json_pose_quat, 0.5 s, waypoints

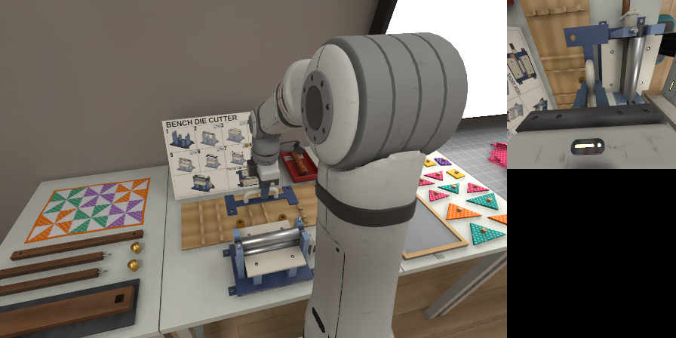R 495 -3 1001, 1 0 -100, -100 -1 -1, 13. Base. Camera 7 132 1500, 76 -16 -63, -21 -98 0
{"arm": {"position": [0.495, -0.003, 1.001], "rotation": [0.004, -0.711, 0.703, -0.003], "gripper": 0.013}, "base": [0.000, 0.000, 0.000]}

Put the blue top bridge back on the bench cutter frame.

{"arm": {"position": [0.394, -0.006, 1.034], "rotation": [0.002, -0.711, 0.703, -0.001], "gripper": 0.000}}
